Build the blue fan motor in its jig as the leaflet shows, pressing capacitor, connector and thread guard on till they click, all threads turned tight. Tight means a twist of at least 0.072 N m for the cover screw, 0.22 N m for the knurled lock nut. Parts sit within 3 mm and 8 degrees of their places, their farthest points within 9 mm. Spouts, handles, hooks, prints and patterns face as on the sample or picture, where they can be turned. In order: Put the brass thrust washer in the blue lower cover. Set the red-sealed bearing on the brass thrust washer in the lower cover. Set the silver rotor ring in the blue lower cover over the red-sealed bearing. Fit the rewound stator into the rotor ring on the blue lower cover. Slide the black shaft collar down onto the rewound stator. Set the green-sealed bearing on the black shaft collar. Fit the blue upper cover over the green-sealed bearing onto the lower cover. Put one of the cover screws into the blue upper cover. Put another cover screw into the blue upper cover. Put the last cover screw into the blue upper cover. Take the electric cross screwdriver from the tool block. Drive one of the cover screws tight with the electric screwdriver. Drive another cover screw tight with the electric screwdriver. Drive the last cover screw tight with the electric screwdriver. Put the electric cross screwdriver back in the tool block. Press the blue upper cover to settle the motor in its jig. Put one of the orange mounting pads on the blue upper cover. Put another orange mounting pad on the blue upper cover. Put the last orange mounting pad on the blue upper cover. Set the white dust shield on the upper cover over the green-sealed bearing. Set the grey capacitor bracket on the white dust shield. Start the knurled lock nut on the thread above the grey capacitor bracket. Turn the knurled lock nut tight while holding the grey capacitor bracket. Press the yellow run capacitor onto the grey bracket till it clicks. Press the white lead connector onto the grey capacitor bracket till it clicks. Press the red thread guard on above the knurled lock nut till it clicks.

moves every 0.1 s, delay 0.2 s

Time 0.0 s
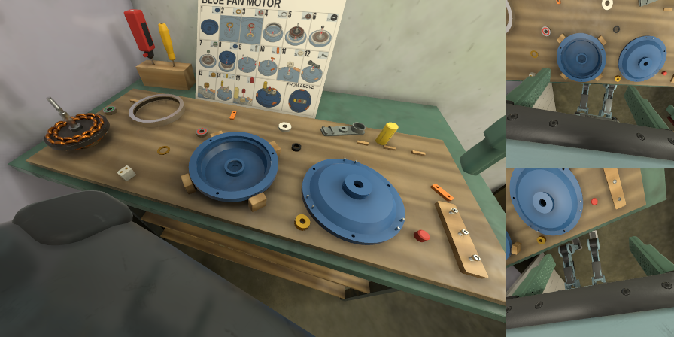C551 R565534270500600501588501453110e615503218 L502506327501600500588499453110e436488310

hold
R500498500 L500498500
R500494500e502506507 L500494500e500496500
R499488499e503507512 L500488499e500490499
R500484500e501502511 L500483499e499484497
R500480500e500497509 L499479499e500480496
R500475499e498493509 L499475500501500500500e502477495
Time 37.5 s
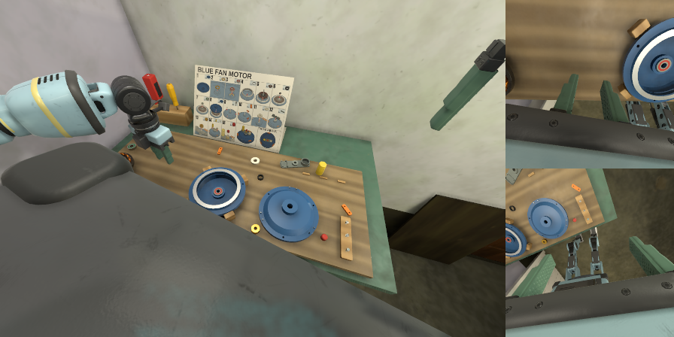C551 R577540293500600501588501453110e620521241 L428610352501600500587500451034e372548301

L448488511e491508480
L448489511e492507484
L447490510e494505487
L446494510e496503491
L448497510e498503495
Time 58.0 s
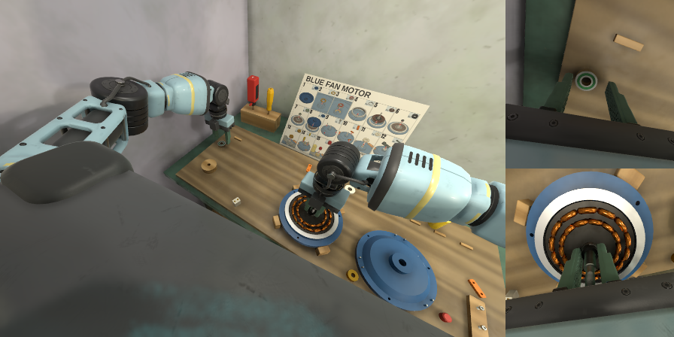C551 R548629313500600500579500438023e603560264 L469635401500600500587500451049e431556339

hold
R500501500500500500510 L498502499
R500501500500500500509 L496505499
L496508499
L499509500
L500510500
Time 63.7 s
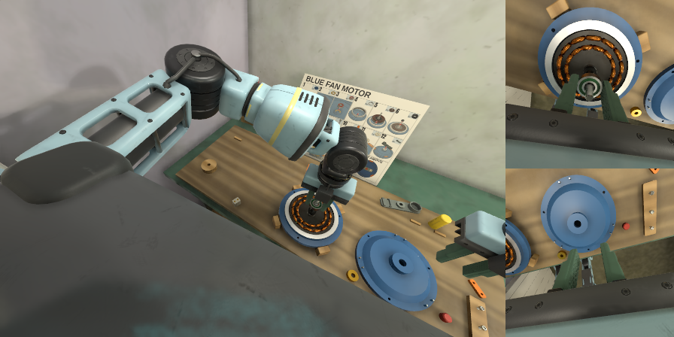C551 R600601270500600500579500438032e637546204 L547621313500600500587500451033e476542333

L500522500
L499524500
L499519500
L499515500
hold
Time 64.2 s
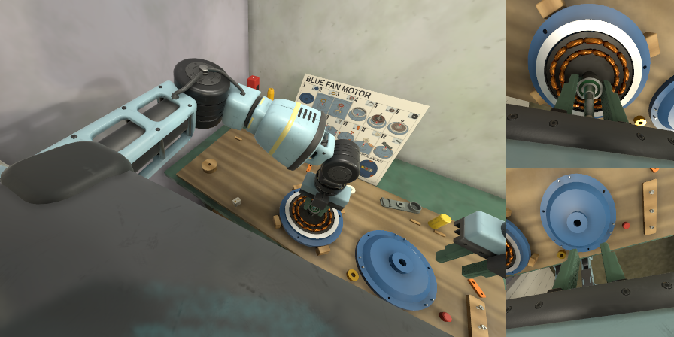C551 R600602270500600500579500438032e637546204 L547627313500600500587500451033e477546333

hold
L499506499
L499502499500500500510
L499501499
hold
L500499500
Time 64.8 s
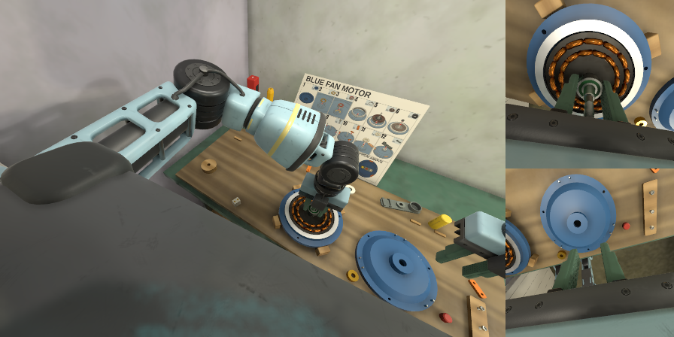C551 R600601270500600500579500438032e637546203 L546628312500600500587500451041e476547332

L500498500
L500489500
L501480501e499486500
L500484501
hold
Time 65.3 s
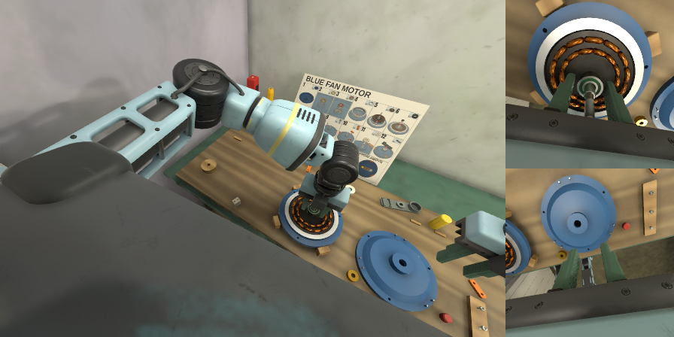C551 R600601270500600500579500438032e637545203 L547624312501600500587500451043e476543333

hold
L501500500500500501475
hold
hold
hold
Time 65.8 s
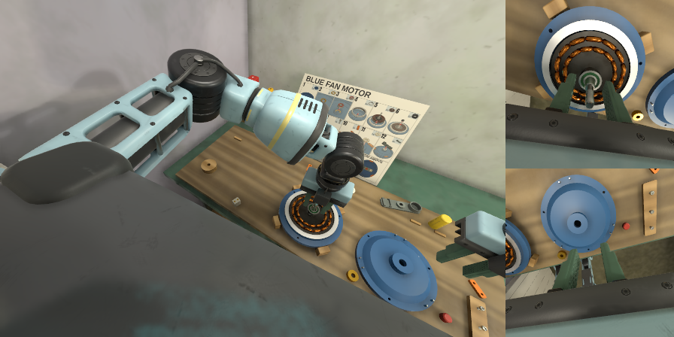C551 R600601270500600500579500438032e637545203 L547622313500600500587500451033e476543332

L500502500
L500506500
L500509500
L500509500
L499507501
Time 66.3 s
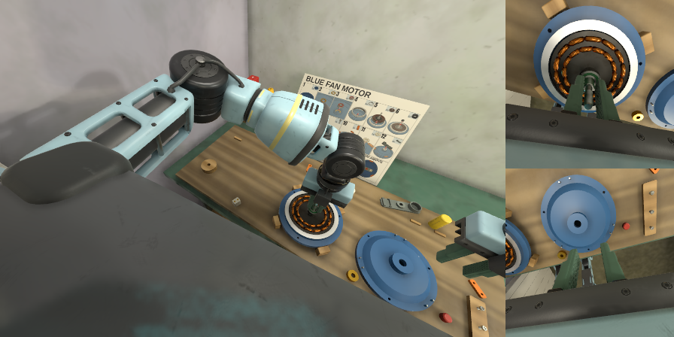C551 R600601270500600500579500438032e637545204 L547623312500600500587500451018e476543332

L499510501
L499513501
L499515500
L499517500
hold
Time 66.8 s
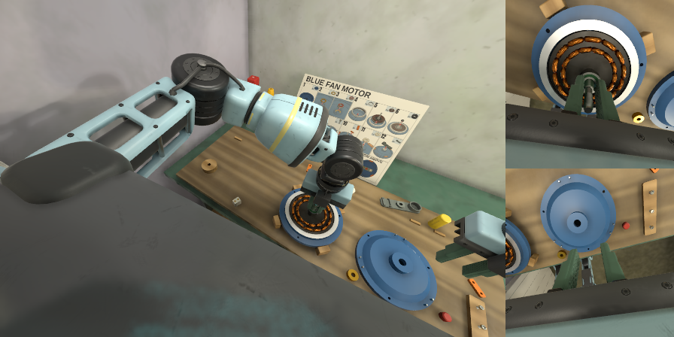C550 R600601270500600500579500438032e637546204 L547624313500600500587500451018e477544333

L499517500
hold
hold
R501510505500500500531 L499504500
R500521509 L499490500
R499531511 L500468500e495479501
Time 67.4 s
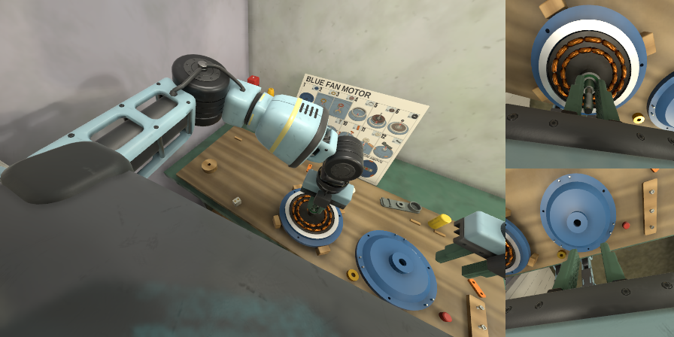C550 R600602270500600500579500438032e637546204 L547624313500600500587500451018e477544333

R497537511 L499450501500500499500e492469500
R497538510 L490451504e484472502
R498534509 L481457511e475476505
R499526506 L469470519e464483508
R499517504 L459482524e456489509
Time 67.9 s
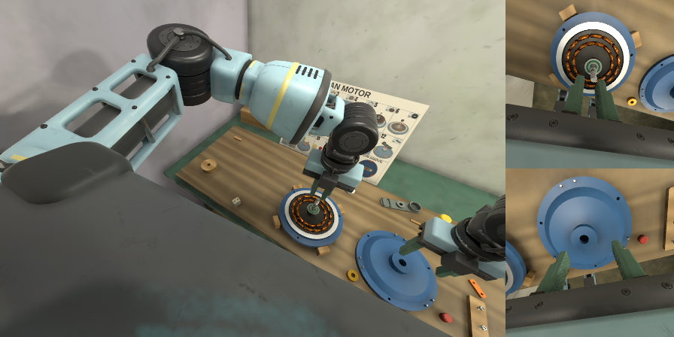C551 R599622276500600500579500438063e636554211 L543602315500600500587500451018e469531334

R499509501 L455489526
L453493527
R500500500 L453495527
L453497528e451500499
L453500528e453501496
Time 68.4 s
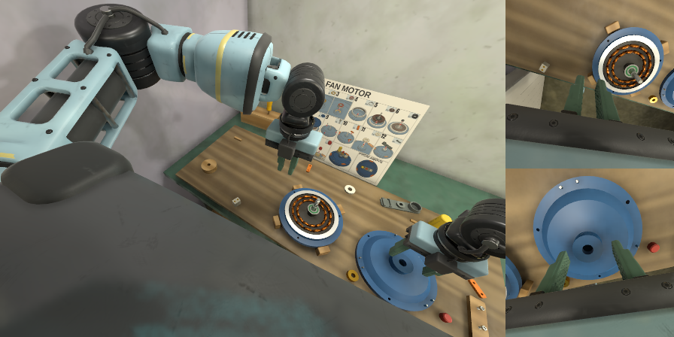C551 R599627277500600500579500438063e635556212 L518595330501600500587500451018e442529338

L454502527e455504494
L455507526
L459510524
L470514517
L483515510
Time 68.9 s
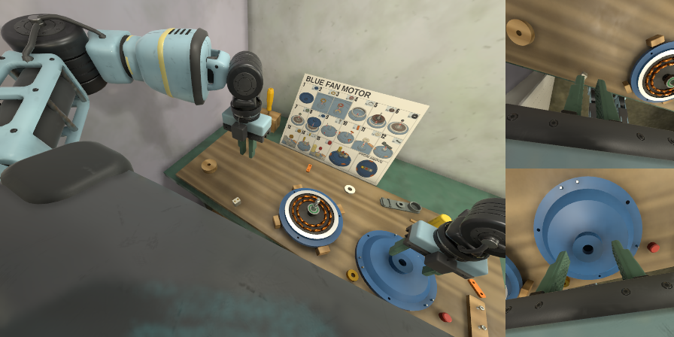C551 R599627277500600500579500438063e635556213 L496597343500600500587500451018e421531336

L493510505
hold
hold
hold
R498503500
R497506500
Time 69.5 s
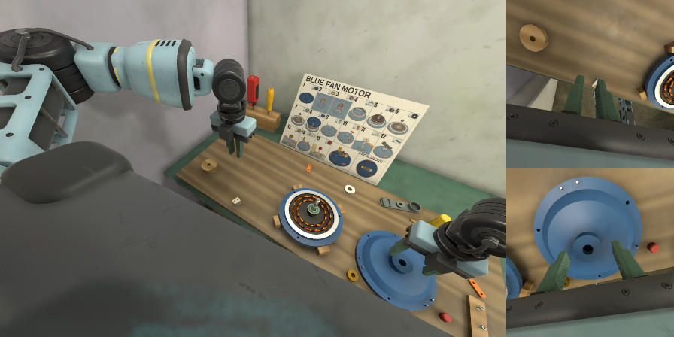C551 R599627277500600500579500438063e635556213 L489601348500600500587500451018e414535334

R498509500
R499512500
R499512500
R500510500
R500506500
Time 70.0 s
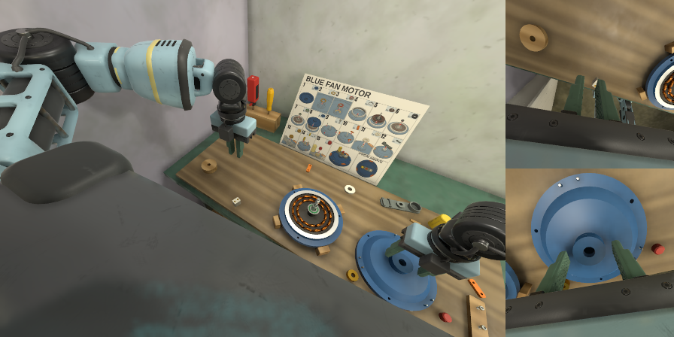C551 R598631277500600500579500438063e635558214 L489601348500600500587500451018e414535334

hold
hold
R500500500500500500460
R500500500500500500460
R500500500500500500460
R500500500500501500460
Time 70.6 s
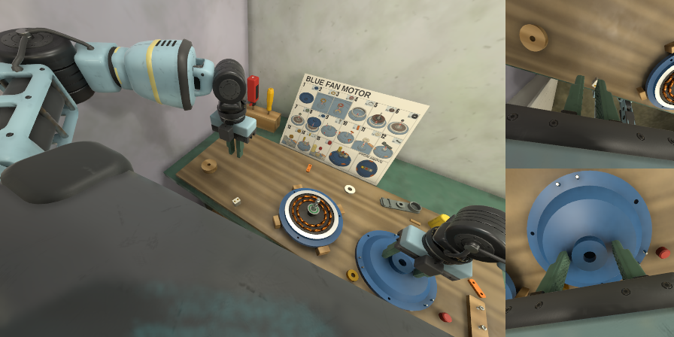C551 R598633277500600500579500438055e635559214 L489601348500600500587500451018e414535334

R500500500500501500490
R500500500500500500490
R500500500500500500490
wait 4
R500491500
R498479502
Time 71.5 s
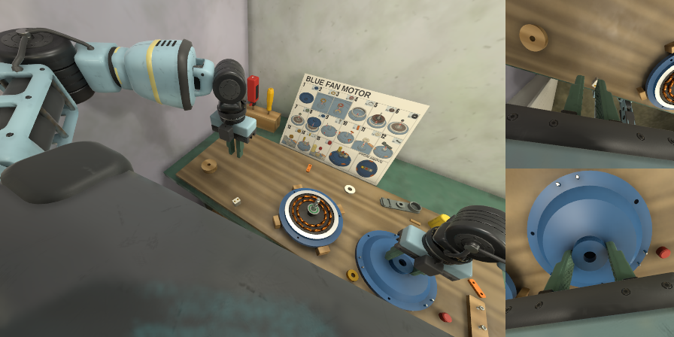C551 R598633277500600500578500438048e635559214 L489601348500600500587500451018e414535334

R492466506
R485457510e499482513
R478456515e496481523 L499501500
R473459519e493483530
R469464522e489485535
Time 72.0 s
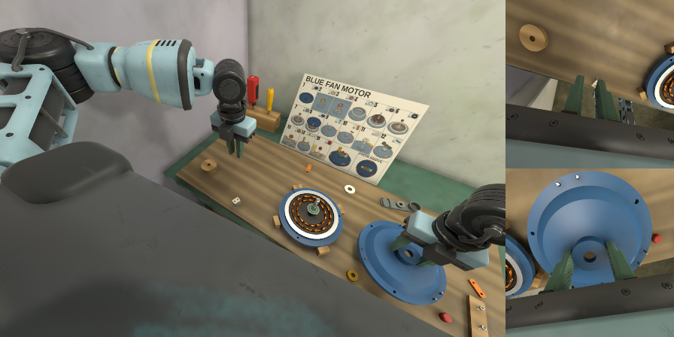C551 R592615281500600500578500438048e634551219 L489601347500600500587500451018e414535334

R466466525e485485538
R463470525e481487540
R462474526e478488540
R460478527e475488541
R459481528e472489540
